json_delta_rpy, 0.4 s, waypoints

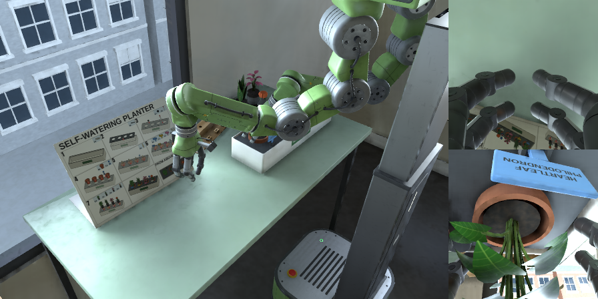R 408 123 921, 42 18 -89, -25 96 8, 111, tips 19 -71 145, 18 57 147, -18 62 146, -18 -59 146. L 345 519 1000, -1 0 -100, -28 96 0, 16, tips 19 16 147, 18 -16 146, -18 -16 147, -18 16 146. Base. Camera -309 1069 1744, 54 -58 -61, -73 -68 0

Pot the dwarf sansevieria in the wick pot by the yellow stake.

{"right": {"position": {"x": -1.3, "y": 0.1, "z": 0.7}, "rotation": {"roll": 0.2, "pitch": -0.1, "yaw": 0.0}, "grip": 0.80, "thumb": {"thumb_x": 0.0, "thumb_y": 12.0, "thumb_z": 1.2}, "index": {"index_x": 0.0, "index_y": 0.6, "index_z": -0.2}, "middle": {"middle_x": 0.0, "middle_y": -2.6, "middle_z": 0.4}, "ring": {"ring_x": 0.0, "ring_y": 0.2, "ring_z": 0.2}}, "left": {"position": {"x": -1.2, "y": 0.2, "z": 0.2}, "rotation": {"roll": 0.0, "pitch": -0.1, "yaw": 0.0}, "grip": 0.13, "thumb": {"thumb_x": 0.0, "thumb_y": -0.5, "thumb_z": -0.8}, "index": {"index_x": 0.0, "index_y": 0.4, "index_z": -0.1}, "middle": {"middle_x": 0.0, "middle_y": -0.3, "middle_z": -0.1}, "ring": {"ring_x": 0.0, "ring_y": 0.1, "ring_z": -0.1}}, "base": {"forward": 0.0, "left": -0.1, "turn_left": 0.0}}
